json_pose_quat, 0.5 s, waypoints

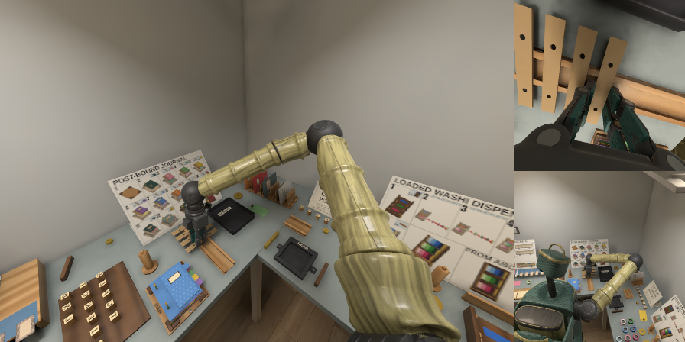R 665 -65 32, -2 9 -100, -94 -34 -1, 23. Base. Head -29 30. Camera 129 -45 635, 76 -42 -50, -49 -87 0
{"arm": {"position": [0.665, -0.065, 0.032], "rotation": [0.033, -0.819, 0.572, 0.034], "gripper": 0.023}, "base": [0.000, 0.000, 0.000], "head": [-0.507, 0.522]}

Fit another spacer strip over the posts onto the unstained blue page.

{"arm": {"position": [0.647, -0.053, 0.084], "rotation": [0.014, -0.880, 0.473, 0.046], "gripper": 0.019}}
